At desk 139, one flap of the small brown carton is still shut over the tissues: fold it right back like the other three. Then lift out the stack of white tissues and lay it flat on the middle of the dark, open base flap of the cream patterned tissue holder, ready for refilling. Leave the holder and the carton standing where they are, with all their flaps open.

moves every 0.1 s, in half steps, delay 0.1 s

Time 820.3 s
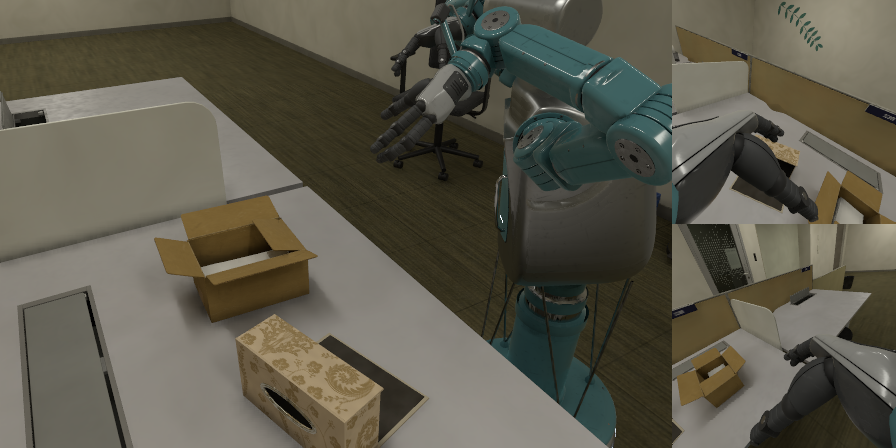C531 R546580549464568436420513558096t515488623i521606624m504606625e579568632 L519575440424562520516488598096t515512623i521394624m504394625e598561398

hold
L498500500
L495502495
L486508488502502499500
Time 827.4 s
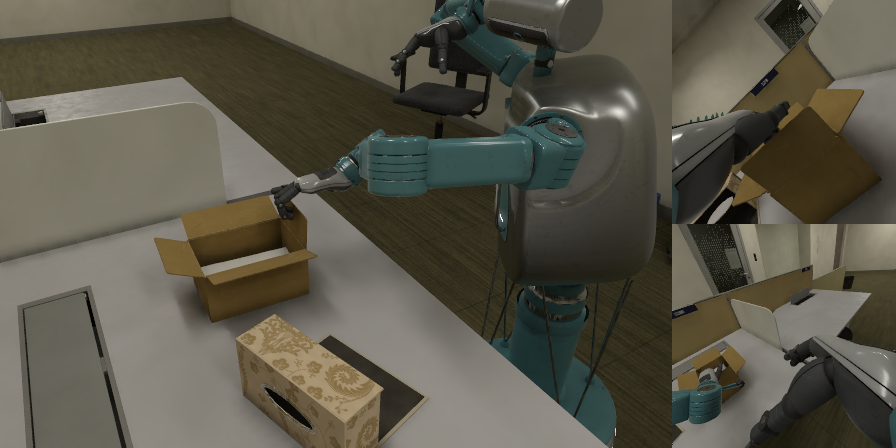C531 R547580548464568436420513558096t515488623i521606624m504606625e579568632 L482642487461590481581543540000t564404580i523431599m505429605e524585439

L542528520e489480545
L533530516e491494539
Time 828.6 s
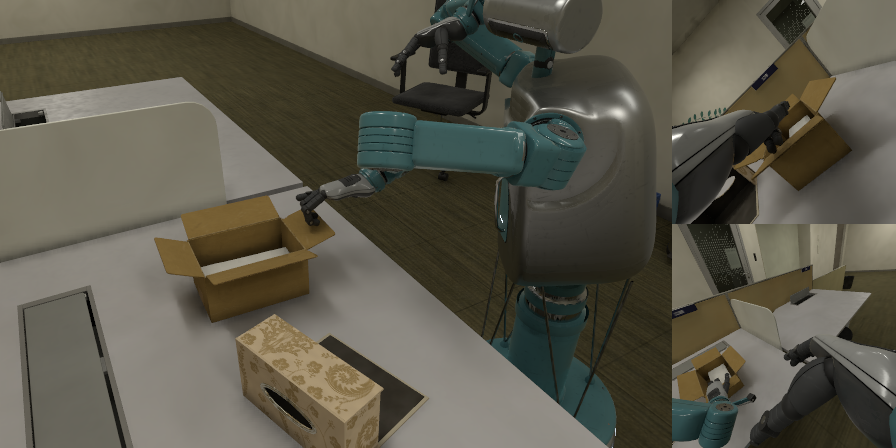C531 R546580549464568436420513558096t515488623i521606624m504606625e579568632 L492648492462590481578543546000t564404580i523431599m505429605e521581450

L493466496515466506500e509452531
L487472495515464508500e509456531
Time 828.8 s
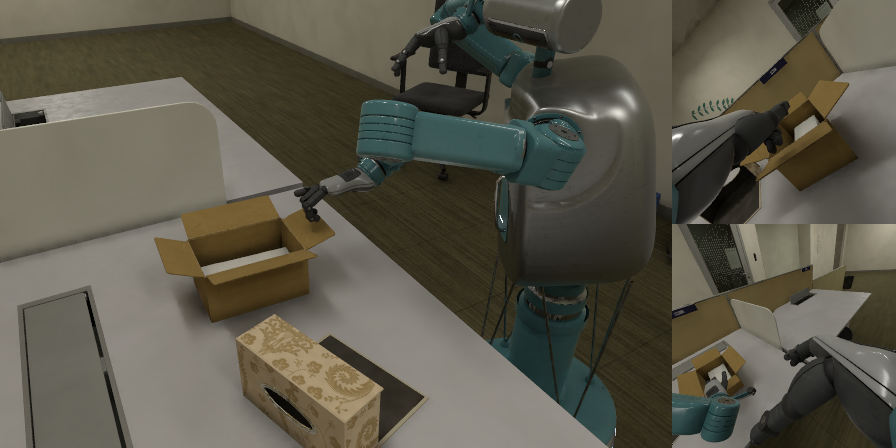C531 R546580549464568436420513558096t515488623i521606624m504606625e579568632 L492644492462591482571541557000t564404580i523431599m505429605e522576453

L483476494515462508500e508468529
L479480493515464506500e505476522
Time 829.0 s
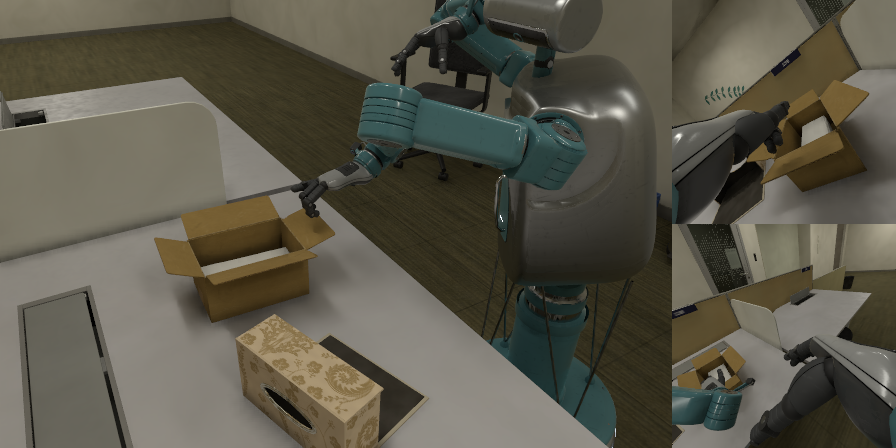C531 R547580549464568436420513558096t515488623i521606624m504606625e579568632 L490641491462590481561540569000t564404580i523431599m505429605e523572456

L475484492515464506500e506480516
L474488490515464508500e501494513
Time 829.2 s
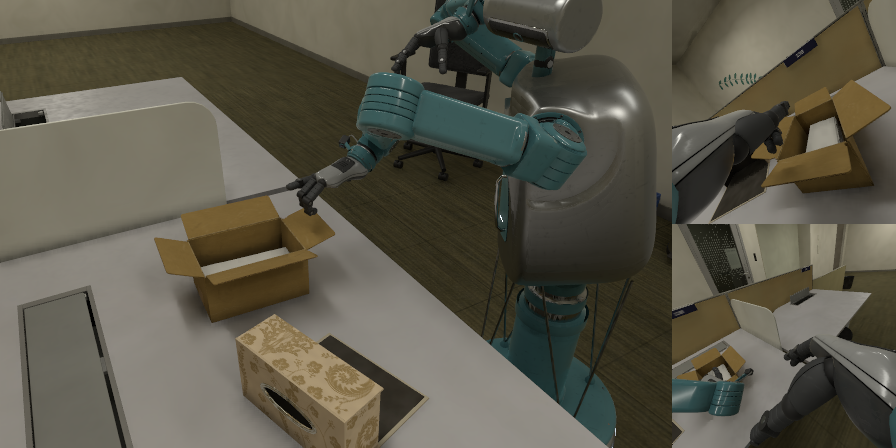C531 R547580548464568436420513558096t515488623i521606624m504606625e579568632 L487639490462591481547536580000t564404580i523431599m505429605e523570457

L471492491515464508500e499504506
L470494489515466508500
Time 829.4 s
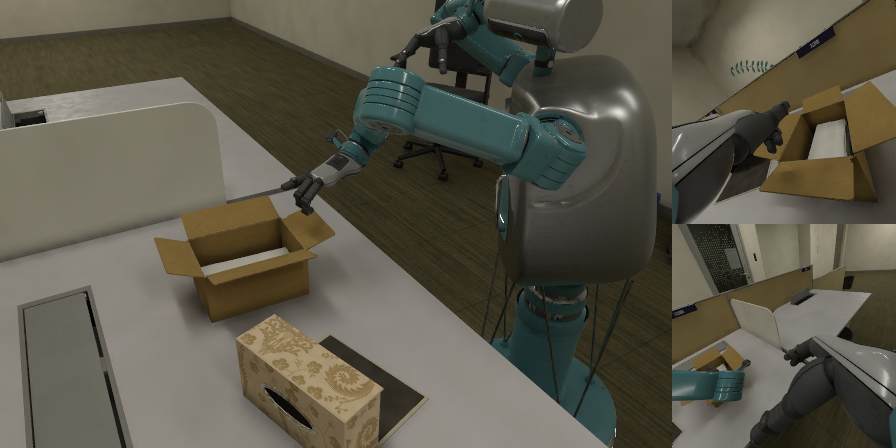C531 R546580549464568436420513558096t515488623i521606624m504606625e579568632 L484638489462591481535533588000t564404580i523431599m505429605e523570458

L470492489515466508500
L470492489515464508500
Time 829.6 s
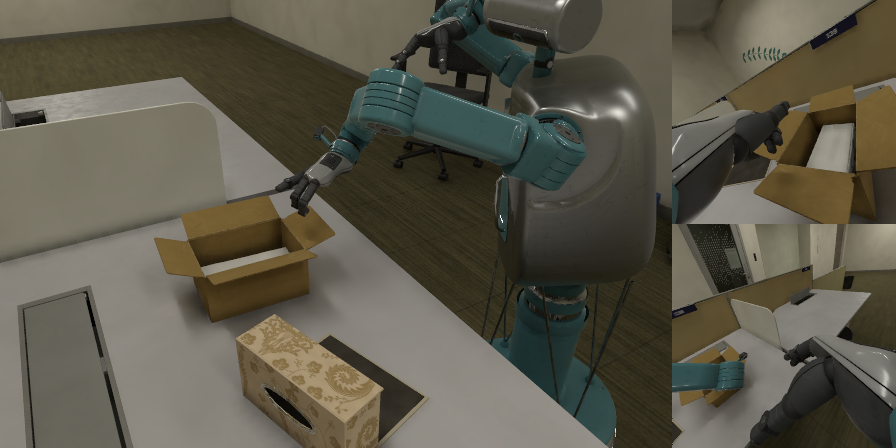C531 R546580549464568436420513558096t515488623i521606624m504606625e579568632 L482638488462591481526530592000t564404580i523431599m505429605e523571458

L469492491515464508500
L469494491515466508500
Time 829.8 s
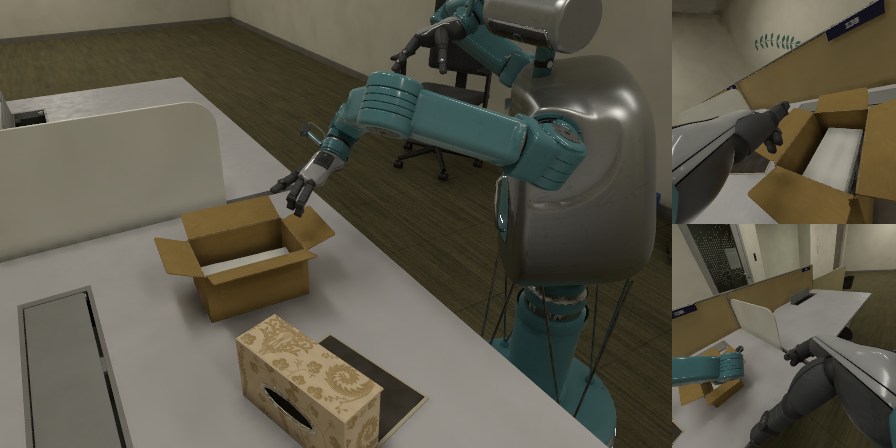C531 R546580549464568436420513558096t515488623i521606624m504606625e579568632 L478636486462591481509524597000t564404580i523431599m505429605e522573459

L470494489515466508500
L468492488515464508500
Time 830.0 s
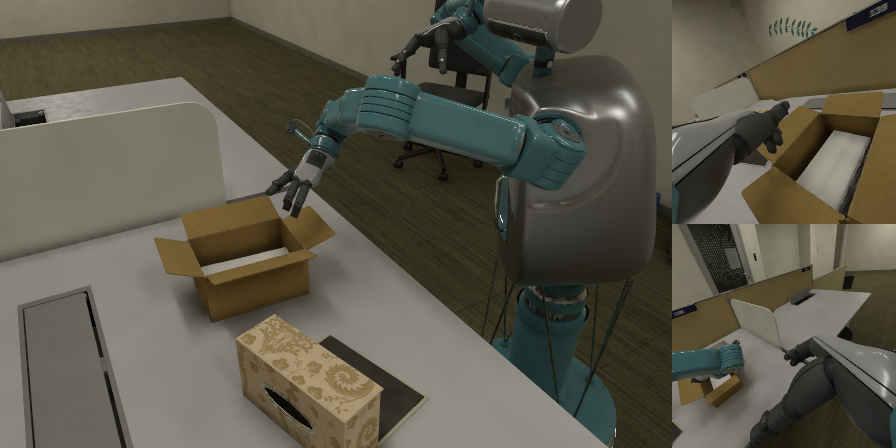C531 R546580549464568436420513558096t515488623i521606624m504606625e579568632 L475636485462590481499520598000t564404580i523431599m505429605e522574460

L470492489515464506500
L470492489515466508500
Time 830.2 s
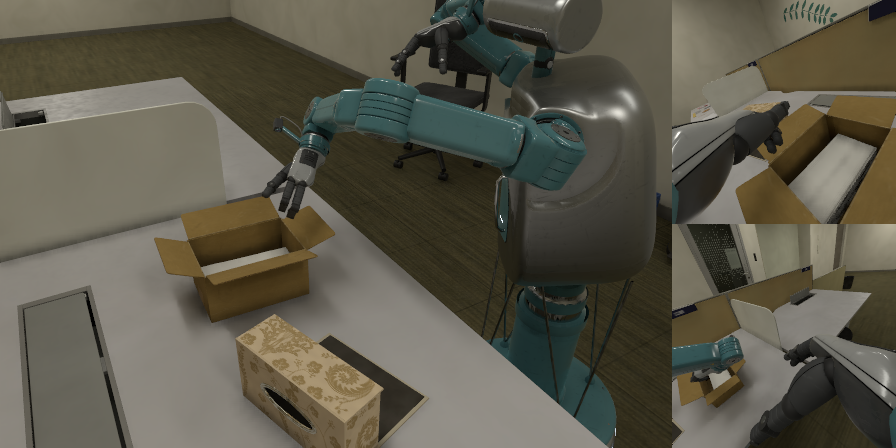C531 R546580549464568436420513558096t515488623i521606624m504606625e579568632 L472635484462591481485514598000t564404580i523431599m505429605e521576461

L470492489515466508500
L472494489515466508500
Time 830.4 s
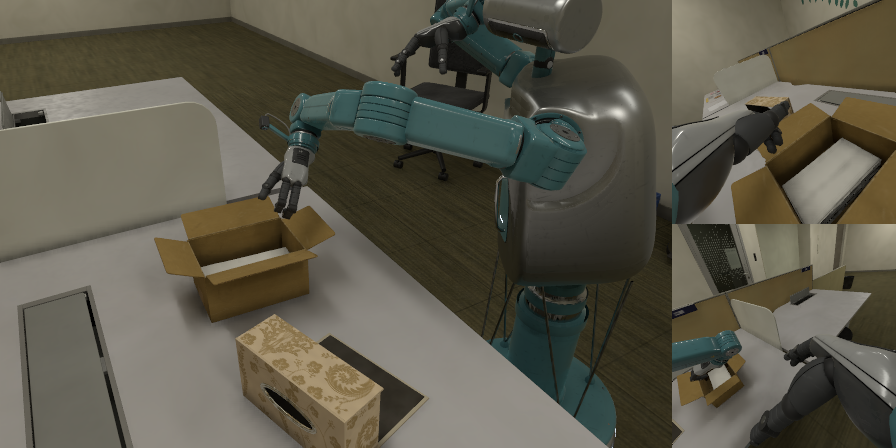C531 R546580549464568436420513558096t515488623i521606624m504606625e579568632 L469634483462591481472508596000t564404580i523431599m505429605e521577462

L477496492511474507500
L485498494507484504500
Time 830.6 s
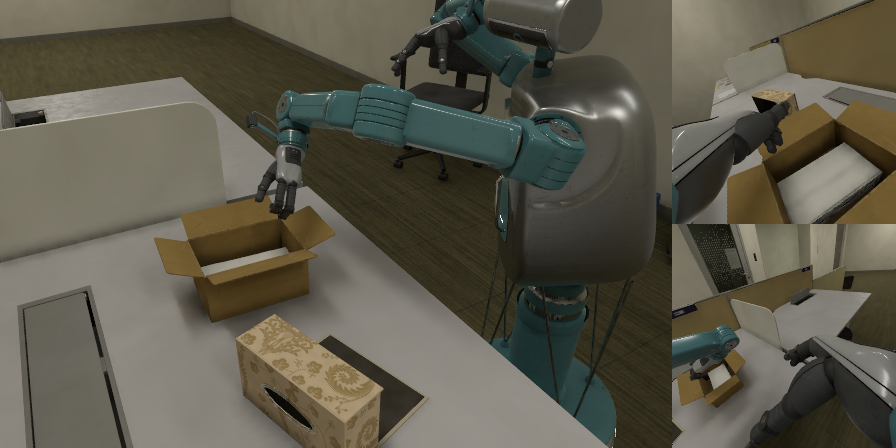C531 R546580549464568436420513558096t515488623i521606624m504606625e579568632 L465634482462591481459502591000t564404580i523431599m505429605e520578463

L492498498503492503500
hold
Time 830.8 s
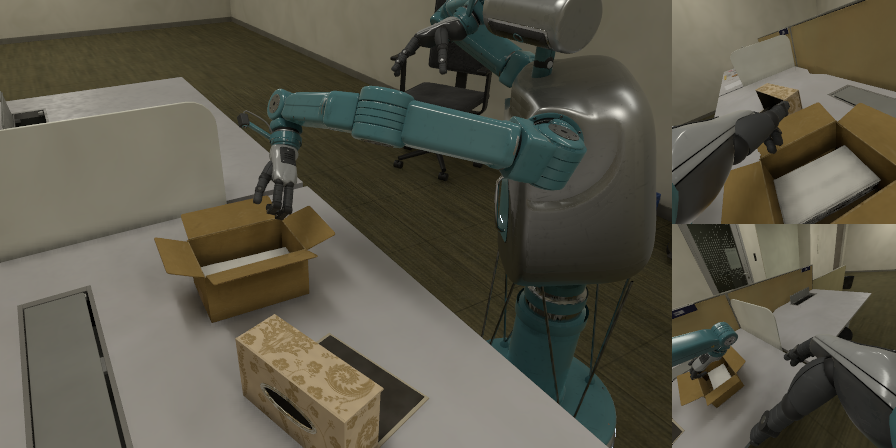C531 R546580549464568436420513558096t515488623i521606624m504606625e579568632 L464633481462591481456500590000t564404580i523431599m505429605e520579464

L500500500500500500500
hold
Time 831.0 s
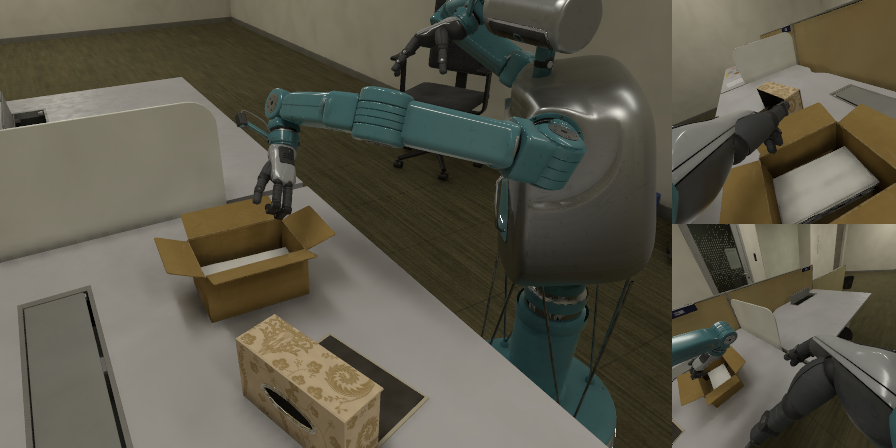C531 R546580549464568436420513558096t515488623i521606624m504606625e579568632 L464633481462591481456500590000t564404580i523431599m505429605e520579464

hold
Lt508509506i499498508m500499502
Lt512535523i499487522m500492509
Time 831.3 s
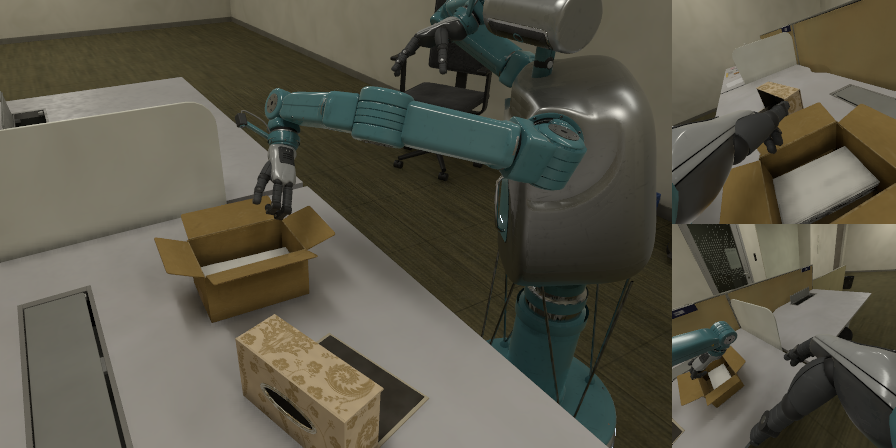C531 R546580549464568436420513558096t515488623i521606624m504606625e579568632 L464633481462591481456500590000t569409583i522429605m505428606e520579464

Lt497566539i499473525m500480517
Lt460586538i499470515m499470517
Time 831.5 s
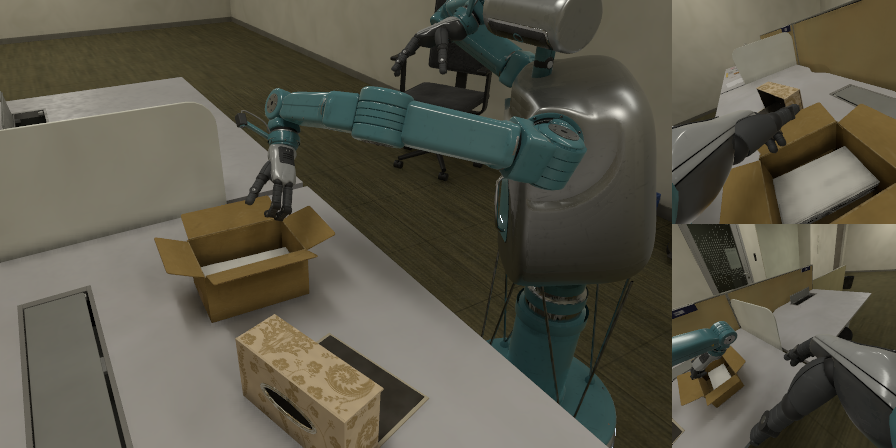C531 R546580549464568436420513558096t515488623i521606624m504606625e579568632 L464633481462591481456500590004t575437602i522416622m505419615e520579464

Lt443573522i499482504m499478509
Lt458545505i499492499
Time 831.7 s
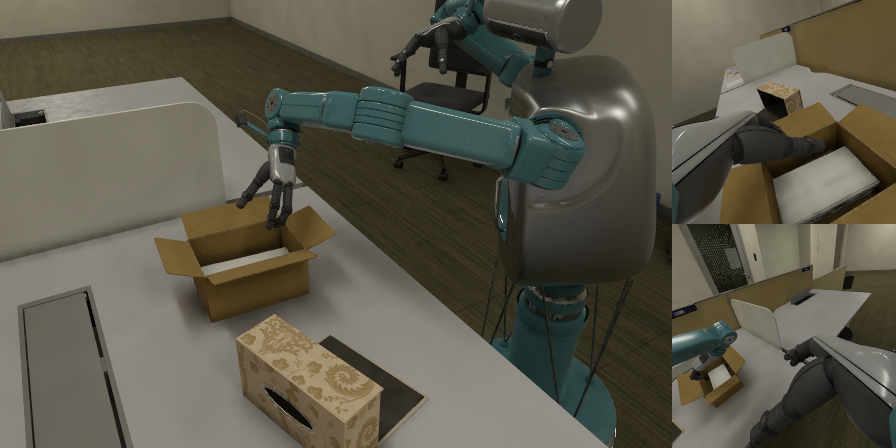C531 R546580549464568436420513558096t515488623i521606624m504606625e579568632 L464633481462591481456500590086t530499626i521397625m504399625e520579464

Lt481521497i500497499m500494501
Lt490508497
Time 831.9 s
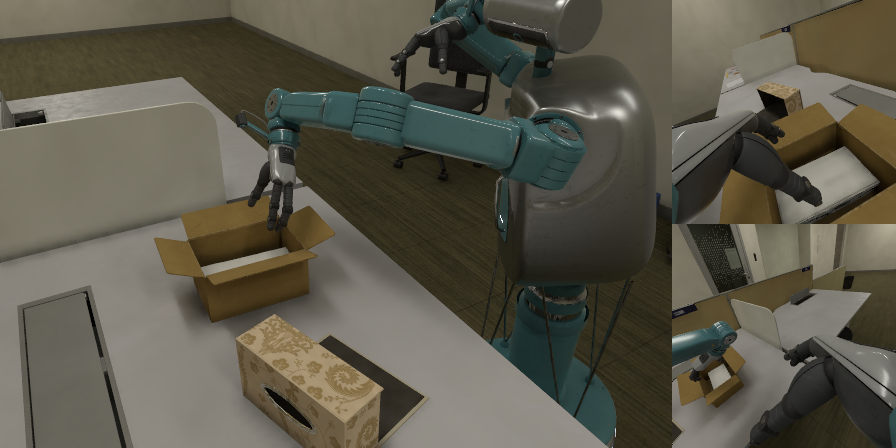C531 R546580549464568436420513558096t515488623i521606624m504606625e579568632 L464633481462591481456500590096t521510624i521396625m504395625e520579464

hold
L500502500t496499500i500501500
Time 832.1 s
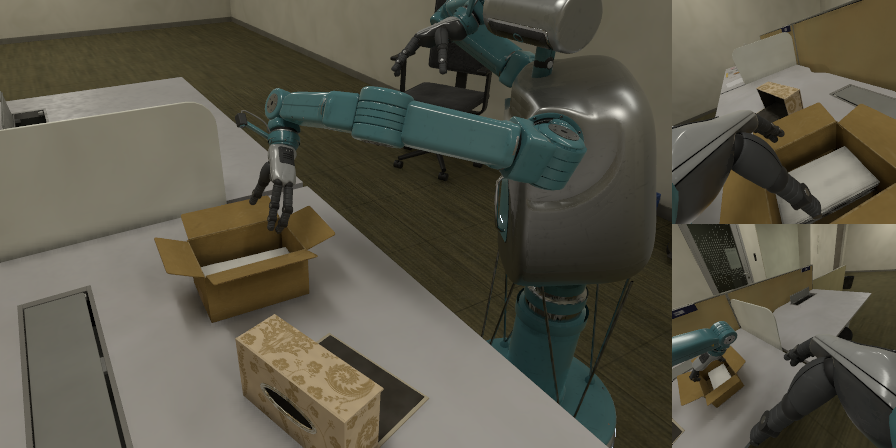C531 R546580549464568436420513558096t515488623i521606624m504606625e579568632 L464633481462591481456500590096t516512623i521396625m504394626e520579464

L496514499t499498501m500503500
L491530496500502500500
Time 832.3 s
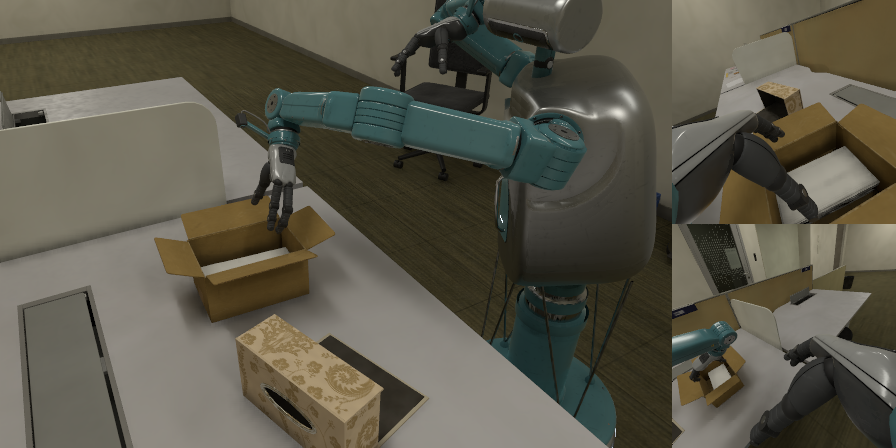C531 R547580549464568436420513558096t515488623i521606624m504606625e579568632 L464635481462591481456500590096t516510624i521400626m504395626e520579464

L485550492500504500500
L482564489500504500500
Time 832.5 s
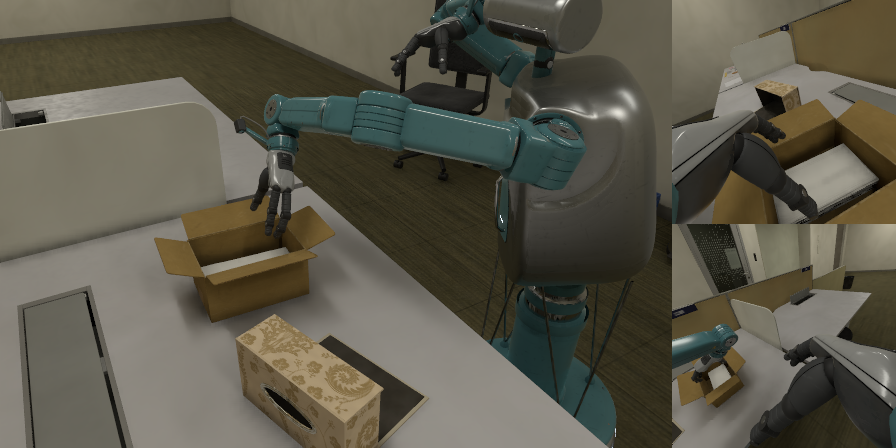C531 R546580549464568436420513558096t515488623i521606624m504606625e579568632 L463639480462591482457500590096t516510624i521401626m504396626e520582464

L480568491
L480564491
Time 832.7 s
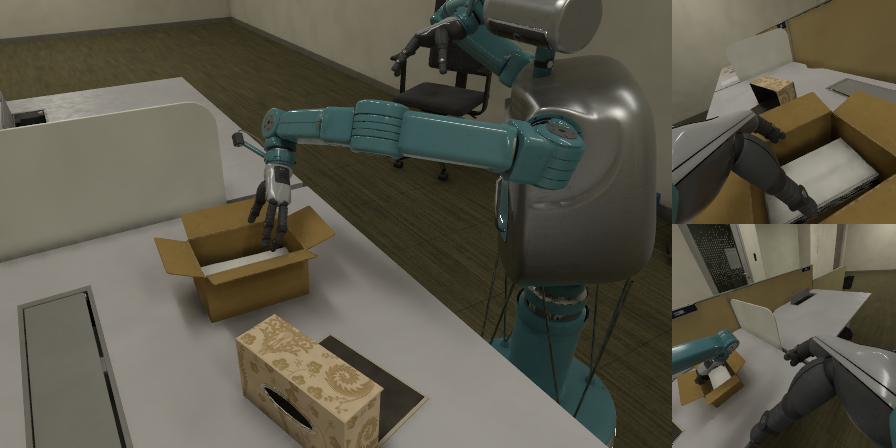C531 R546580549464568436420513558096t515488623i521606624m504606625e579568632 L460647479462591482458500591096t516510624i521401626m504396626e519586465

L481562491
L483560492
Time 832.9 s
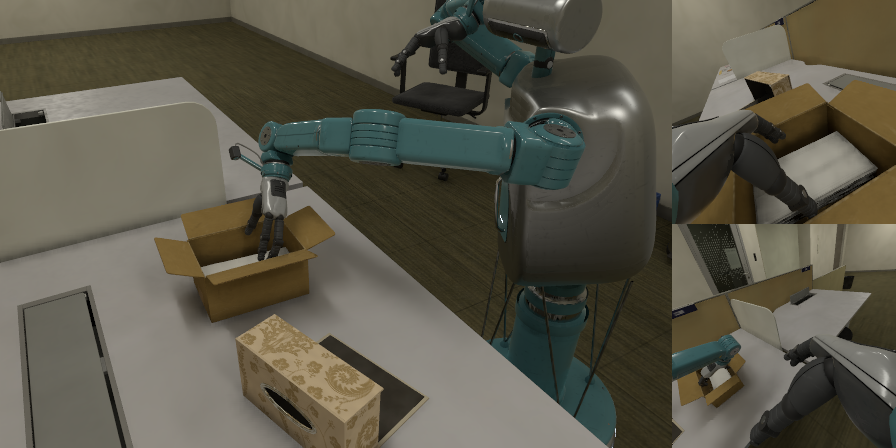C531 R546580549464568436420513558096t515488623i521606624m504606625e579568632 L458655478462591482458500591096t516510624i521401626m504396626e518591467

L485552492
L487542495
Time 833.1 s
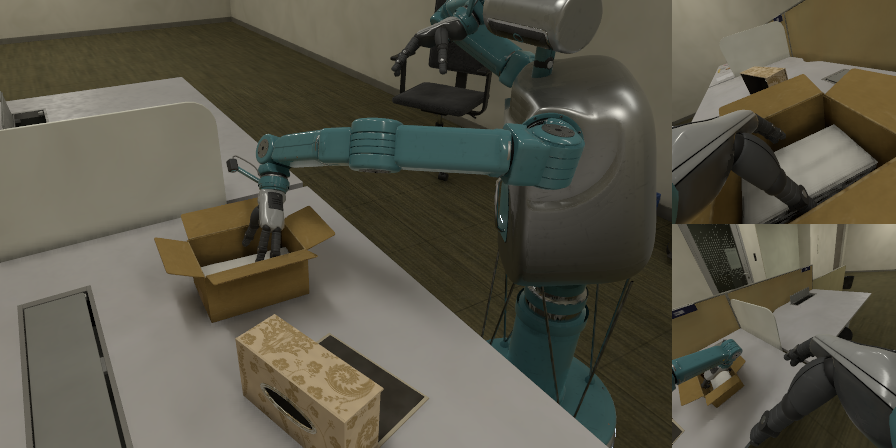C531 R546580549464568436420513558096t515488623i521606624m504606625e579568632 L456660477462591482458500591096t516510624i521401626m504396626e518595468

L489536495
L491532496
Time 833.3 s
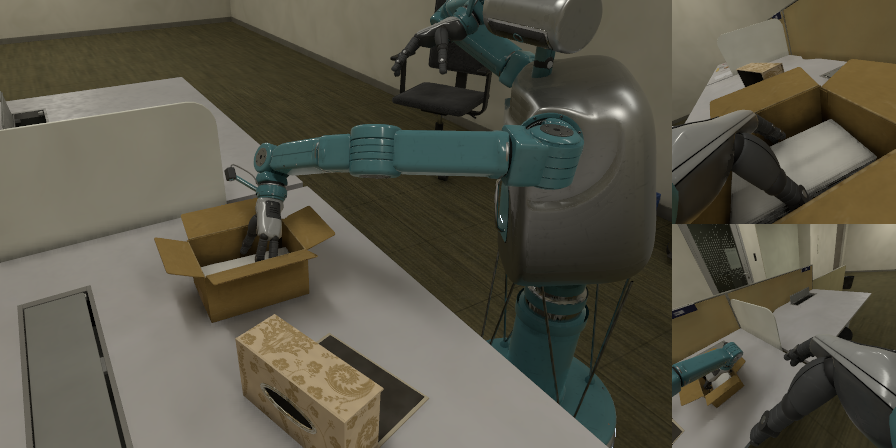C531 R546580549464568436420513558096t515488623i521606624m504606625e579568632 L455664477462591482458500591096t516510624i521401626m504396626e518598470

L493524496
L495518497i500495499
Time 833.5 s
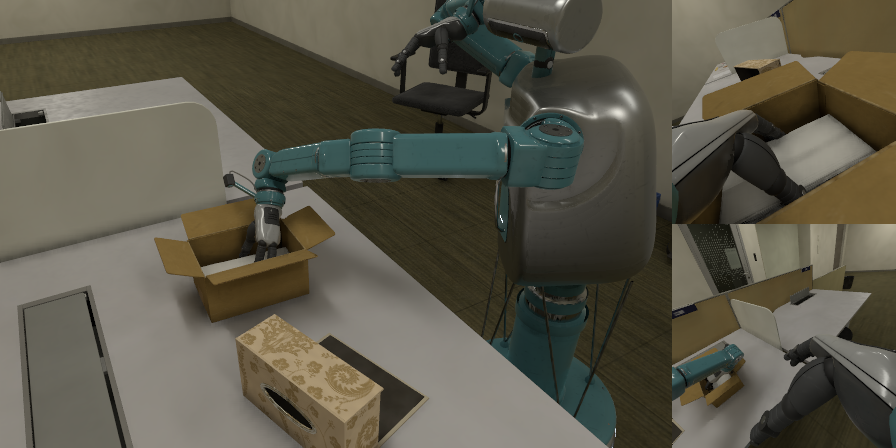C531 R546580549464568436420513558096t515488623i521606624m504606625e579568632 L455666476462591482458500591096t516510624i521400626m504396626e518600471

Li500495498
Li500496499
